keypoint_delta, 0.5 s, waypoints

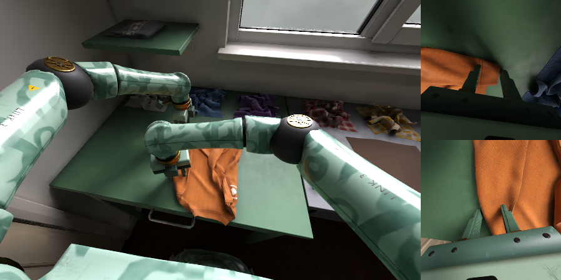R -120 490 226, -1 100 1, 97 1 22, 39. L -108 489 455, 1 100 1, 14 -1 99, 41. Base. Head 8 52. Camera 1267, 0 79 61, 100 0 0

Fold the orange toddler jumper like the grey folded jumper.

R500503500 L500506500 B500500500 E500499
